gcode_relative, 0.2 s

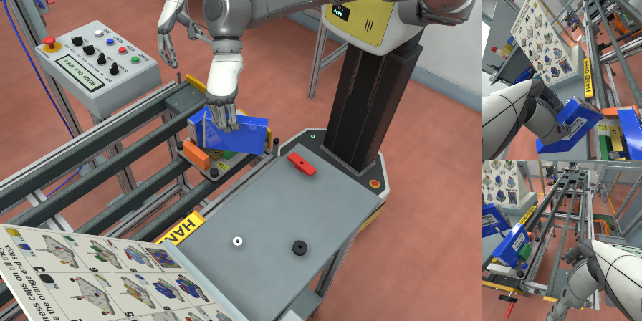R 564 -229 172, -26 46 -85, 96 -1 -29, 104, tips 9 -10 133, 25 112 135, 7 113 135, -11 113 131. L 679 86 206, -12 15 -98, -79 -61 0, 20, tips 15 -30 134, 21 -67 135, 6 -66 135, -12 -65 131. Base. Camera 1049 573 815, -41 -48 -78, -77 64 0

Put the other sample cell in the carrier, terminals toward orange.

T2 G91 G1 X-2.9 Y-6.9 Z-0.6 A0.1 B0.2 C8.1 S5.2
